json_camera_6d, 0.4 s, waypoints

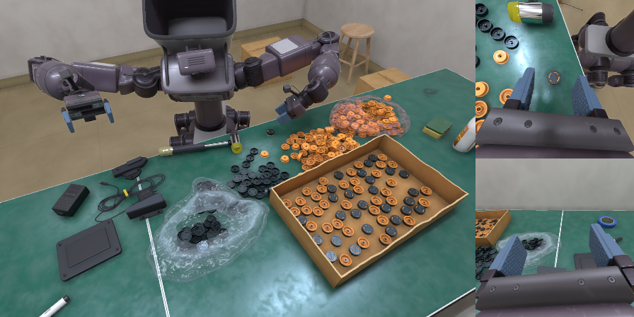R -415 -108 759, 51 67 -54, -85 31 -42, 94. L 179 -182 1131, -76 46 45, 1 -69 72, 56. Camera 816, -3 -68 -73
{"right": {"position": [-0.415, -0.108, 0.759], "rotation": [0.115, -0.677, -0.726, -0.851, 0.310, -0.424], "gripper": 0.094}, "left": {"position": [0.179, -0.182, 1.131], "rotation": [-0.645, -0.559, -0.522, 0.011, -0.690, 0.724], "gripper": 0.056}}

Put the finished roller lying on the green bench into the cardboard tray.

{"right": {"position": [-0.415, -0.108, 0.759], "rotation": [0.115, -0.678, -0.726, -0.851, 0.311, -0.424], "gripper": 0.094}, "left": {"position": [0.153, -0.164, 1.146], "rotation": [-0.658, -0.573, -0.488, 0.136, -0.728, 0.672], "gripper": 0.056}}
